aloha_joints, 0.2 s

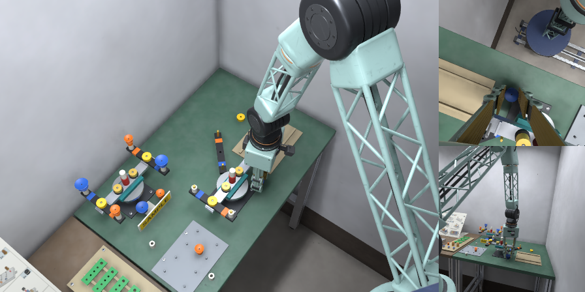R joints 20 36 130 1 14 -36, 573 -195 42, 0 0 -100, -26 97 0, 38. Torso joints 151. Base. Camera 240 432 1312, 34 -43 -84, -80 -60 -1
[0.347, 0.632, 2.266, 0.013, 0.243, -0.620, 0.21, 0.151, 0.000, 0.000, 0.000]

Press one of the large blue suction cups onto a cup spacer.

[0.347, 0.632, 2.266, 0.012, 0.243, -0.620, 0.20, 0.151, 0.000, 0.000, 0.000]
